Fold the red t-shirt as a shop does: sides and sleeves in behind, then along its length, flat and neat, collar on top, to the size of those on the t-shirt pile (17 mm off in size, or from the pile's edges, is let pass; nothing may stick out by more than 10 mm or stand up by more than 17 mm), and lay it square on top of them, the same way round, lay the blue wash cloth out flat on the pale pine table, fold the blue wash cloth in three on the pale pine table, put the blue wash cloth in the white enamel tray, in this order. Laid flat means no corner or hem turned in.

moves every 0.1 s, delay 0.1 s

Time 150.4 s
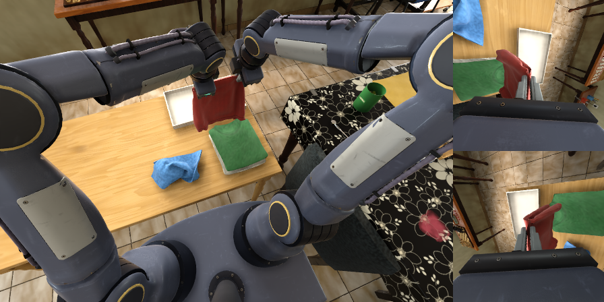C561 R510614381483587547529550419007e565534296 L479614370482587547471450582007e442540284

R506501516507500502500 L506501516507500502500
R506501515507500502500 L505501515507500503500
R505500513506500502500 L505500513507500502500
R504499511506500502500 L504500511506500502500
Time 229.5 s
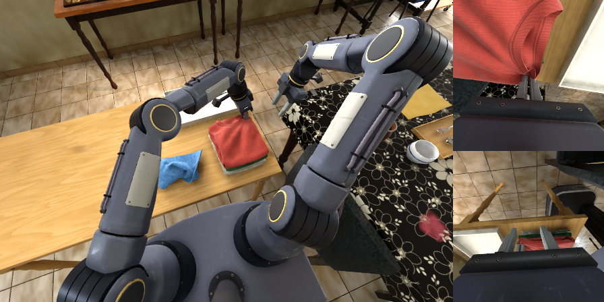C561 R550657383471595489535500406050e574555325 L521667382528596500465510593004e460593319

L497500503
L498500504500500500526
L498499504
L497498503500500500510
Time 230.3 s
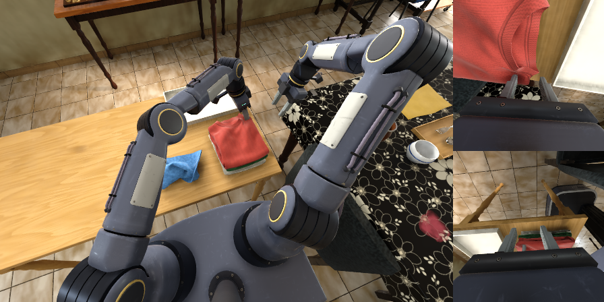C561 R550657383471595489535500406050e574555325 L519667386528596499465511593046e462597320

L499497500
L499495499
L499492498
L499490499501500500504
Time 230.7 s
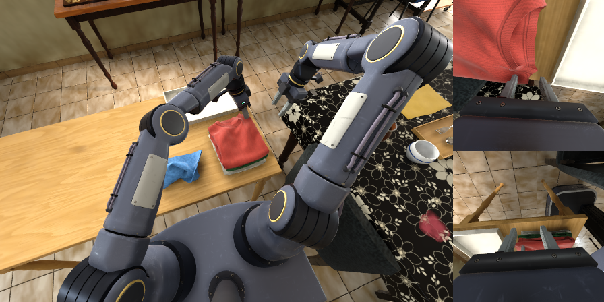C561 R550657383471595489535500406050e574555325 L519666386528596499465511593046e463598320

L499489499
L499488498500500500506
L499486496501500499500
L498484494502500499505
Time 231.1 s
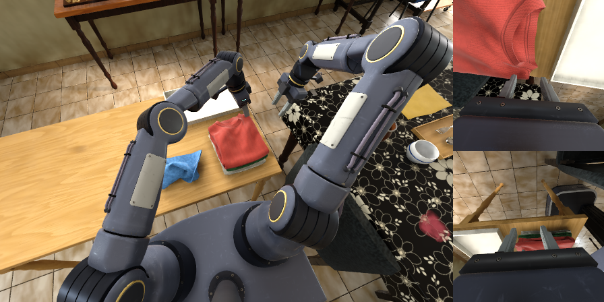C561 R550657383471595489535500406050e574555325 L518662386528596500465510593052e463595319

L496483489502500499500
L494481485502500499500
L493481481502500499500
L492481478502500499504
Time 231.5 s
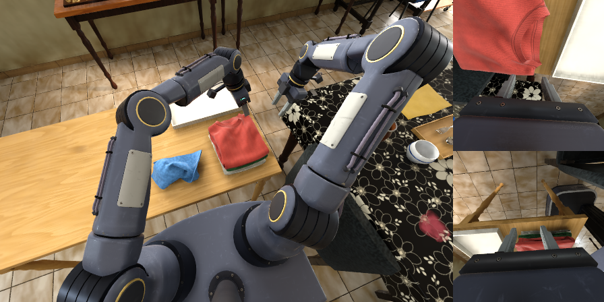C561 R550657383471595489535500406050e574555325 L517655382529596503465508594055e456585318

L491481477502500499500e475474491
L491482477
L492484478501500499500
L494487481501500499500
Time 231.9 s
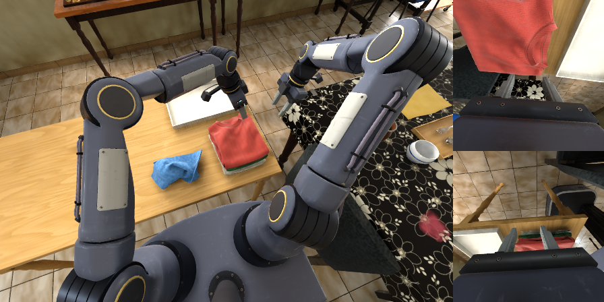C561 R550657383471595489535500406050e574555325 L514648373530595505465506594059e446574314

L496492488
L498496495
hold
hold
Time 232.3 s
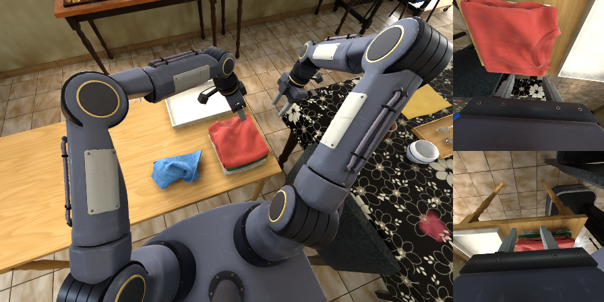C561 R550657383471595489535500406050e574555325 L513645370531595506465505594059e442568311

L494499494500500501500
L488499489500500502500
L483498485501500503500
L481498482501500504500
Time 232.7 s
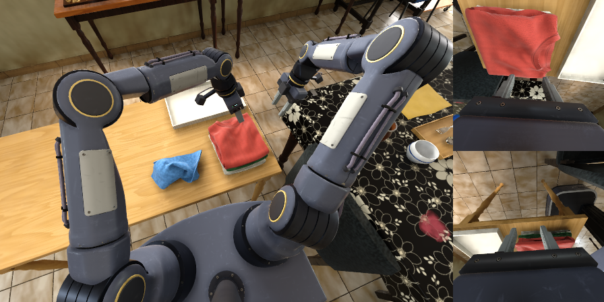C561 R550657383471595489535500406050e574555325 L509645366528596506465504594059e439565309

L480497481500500504500
L479497481500500504500
L478498481500500504500
L479498481500501503500
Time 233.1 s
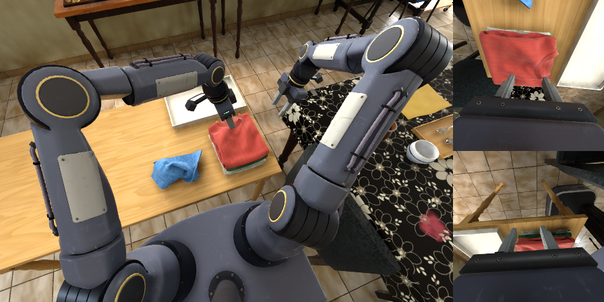C561 R550657383471595489535500406050e574555325 L501644360523597507465502594059e435560305

L482498484500501503500
L486498487500500503500
L492499492
hold
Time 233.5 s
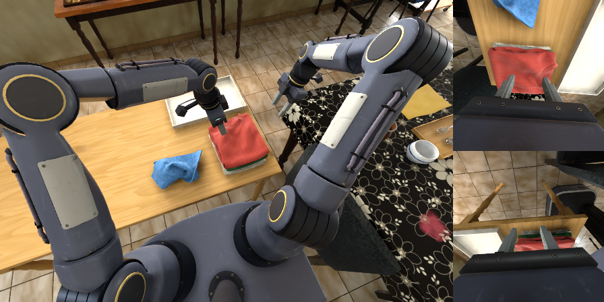C561 R550657383471595489535500406050e574555326 L495644354519598507465500594059e431555300

hold
hold
L494500495500500501500
L487500491500500502500
L481500488499500503500
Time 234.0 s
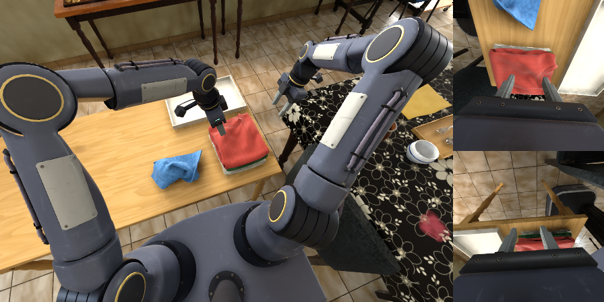C561 R550657383471595489535500406050e574555325 L494644353519598507465500594059e431555299

L478501486499500504500
L478502486499500504500
L478501486499500504500
L480500488498500504500
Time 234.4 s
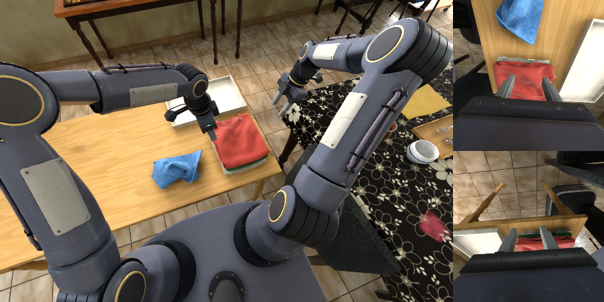C561 R550657383471595489535500406050e574555326 L486644348514599506465499594059e427552295

L484500490
L491500493499500502500
hold
hold
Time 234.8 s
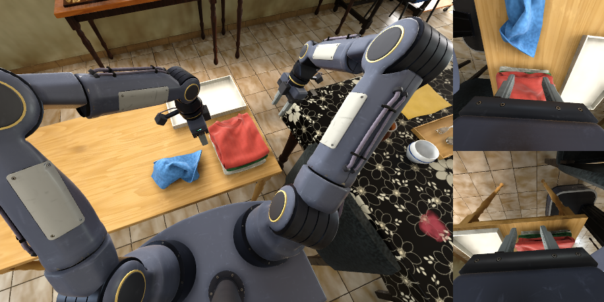C561 R550657384471595489535500406050e574555326 L479645345510599504465500594059e425550293

hold
L505504501500500499500
L511508503501500498494
L515511505501500497500
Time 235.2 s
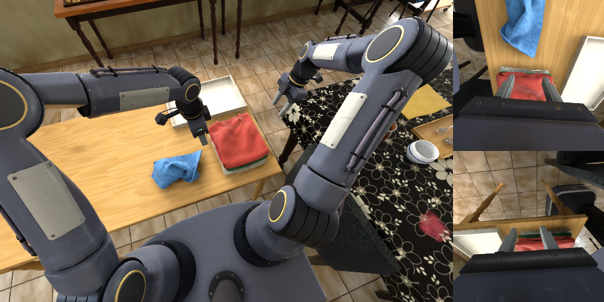C561 R550657384471595489535500406050e574555326 L480645345510599503465500594059e426550293

L516512506501500497489
L517514506502500497500
L517515506502500496483
L515516505502500496500
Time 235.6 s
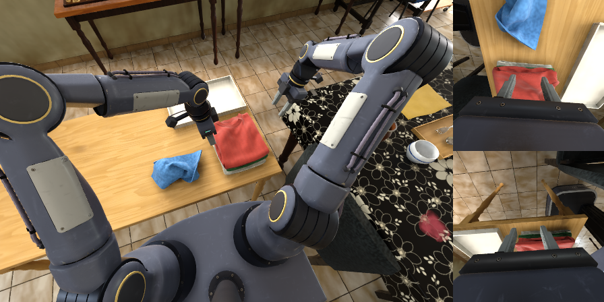C561 R550657383471595489534500406050e574555326 L487651348514599505465500594048e429554298

L512515504502500496500
L509515502
L506515501501500498500e501511510
L504514500
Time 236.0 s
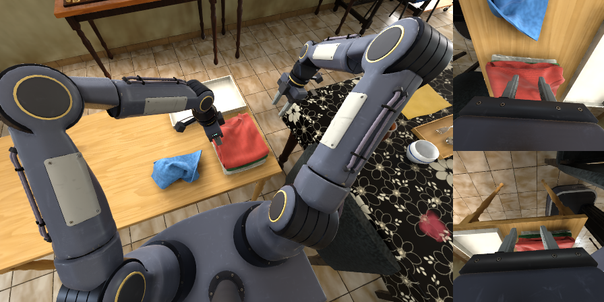C561 R550657383471595489535500406050e574555326 L492657350518598507465500594042e431558302

L502513499
L501512499
L501511499
L501509500
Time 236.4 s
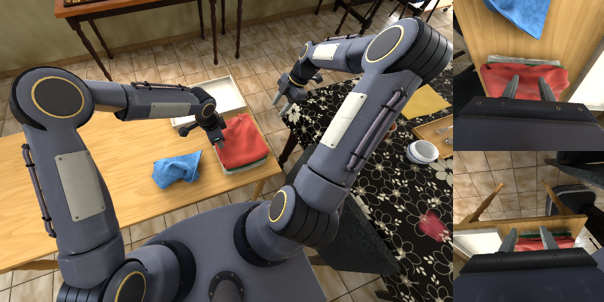C561 R550657383471595489535500406050e574555326 L494664350519598507465500594042e432561305

L500506500500500500497
L499504499
hold
L499499499500500500496
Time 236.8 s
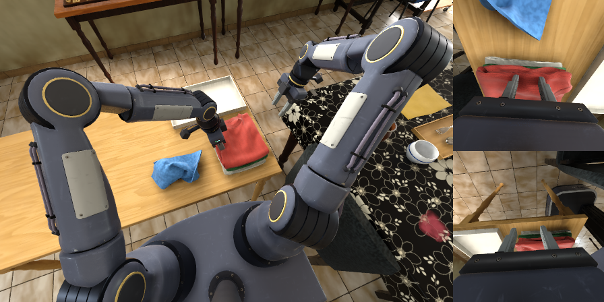C561 R550657383471595489535500406050e574555326 L494667350519598507465500594041e433563307

L500499499500500500508
hold
hold
hold
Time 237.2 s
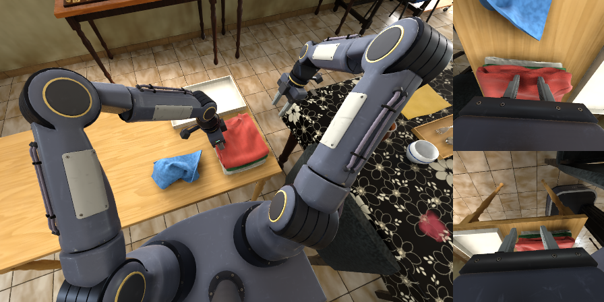C561 R550657383471595489535500406050e574555326 L494667350519598507465500594037e433563307

hold
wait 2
L498501498
L496502498
L496503498500500501500
